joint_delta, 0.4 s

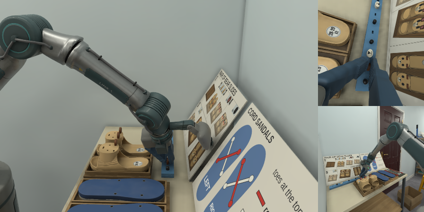R joints 40 40 87 40 52 65, 611 -326 31, 43 29 -85, 73 -66 15, 6. Torso joints 44. Base. Camera 111 -1013 517, 52 78 -34, 83 -56 0

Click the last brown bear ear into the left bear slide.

R500489494492513513499 B500500500
